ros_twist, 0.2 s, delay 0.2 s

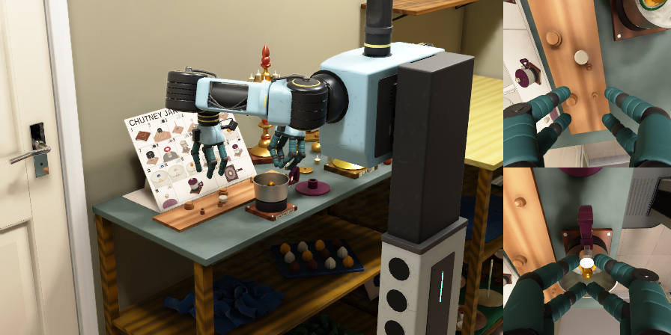R 381 -49 128, 1 30 -95, -100 1 0, 13, tips 18 -15 131, 19 15 131, -19 7 128, -19 -8 128. L 503 120 129, 1 0 -100, -98 21 -1, 38, tips 18 27 131, 19 -27 131, -19 -27 131, -19 27 131. Base. Camera -919 1446 887, 64 -67 -36, -73 -69 -1

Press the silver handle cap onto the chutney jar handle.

right_twist: {linear: {x: 0.002, y: 0.004, z: -0.019}, angular: {x: -0.02, y: 0.04, z: -0.02}}
right_gripper: {position: 0.000}
right_thumb: {thumb_x: 0.000, thumb_y: 0.000, thumb_z: 0.000}
right_index: {index_x: 0.000, index_y: 0.000, index_z: 0.000}
right_middle: {middle_x: 0.000, middle_y: 0.000, middle_z: 0.000}
right_ring: {ring_x: 0.000, ring_y: 0.000, ring_z: 0.000}
left_twist: {linear: {x: 0.000, y: 0.000, z: 0.000}, angular: {x: 0.00, y: 0.00, z: 0.00}}
left_gripper: {position: 0.038}
left_thumb: {thumb_x: 0.000, thumb_y: 0.000, thumb_z: 0.000}
left_index: {index_x: 0.000, index_y: 0.000, index_z: 0.000}
left_middle: {middle_x: 0.000, middle_y: 0.000, middle_z: 0.000}
left_ring: {ring_x: 0.000, ring_y: 0.000, ring_z: 0.000}
cmd_vel: {linear: {x: 0.000, y: 0.000}, angular: {z: 0.00}}
